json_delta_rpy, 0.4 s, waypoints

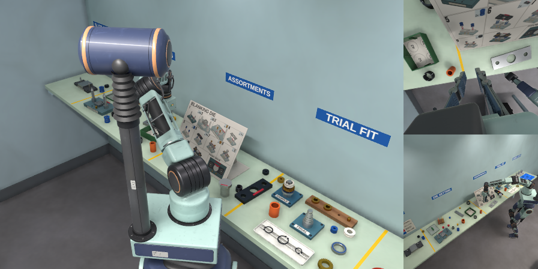R 632 200 168, 0 1 -100, -59 -81 -1, 29. Base. Camera -844 -139 1089, 84 9 -53, 11 -99 0

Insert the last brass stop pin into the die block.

{"arm": {"position": {"x": -0.3, "y": -0.1, "z": 0.0}, "rotation": {"roll": 0.1, "pitch": 0.1, "yaw": -0.1}}, "base": {"forward": -4.1, "left": -5.0, "turn_left": 0.0}}
